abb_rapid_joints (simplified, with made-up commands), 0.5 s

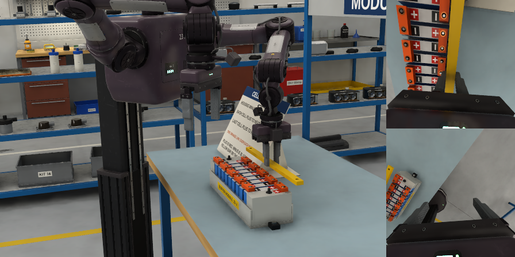R joints 152 55 -147 101 -84 30 121, 454 -380 364, 0 0 -100, 0 -100 0, 110. L joints 94 20 -111 99 -70 1 126, 441 53 135, 0 0 -100, 67 74 1, 21. Torso joints 860. Base. Camera 1059 -1394 638, -51 82 -24, 85 52 -3
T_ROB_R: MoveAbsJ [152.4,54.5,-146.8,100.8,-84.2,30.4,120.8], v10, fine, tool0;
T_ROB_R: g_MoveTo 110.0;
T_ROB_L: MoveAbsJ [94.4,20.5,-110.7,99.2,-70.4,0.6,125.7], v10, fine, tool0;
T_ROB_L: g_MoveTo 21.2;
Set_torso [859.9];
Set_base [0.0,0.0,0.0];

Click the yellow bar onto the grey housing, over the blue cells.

T_ROB_R: MoveAbsJ [152.1,54.4,-146.7,100.7,-83.8,30.3,121.0], v10, fine, tool0;
T_ROB_L: MoveAbsJ [92.0,16.4,-109.0,108.2,-71.7,-3.9,137.9], v200, fine, tool0;
T_ROB_L: g_MoveTo 0.0;
Set_torso [861.8];
Set_base [-0.1,-0.1,0.0];
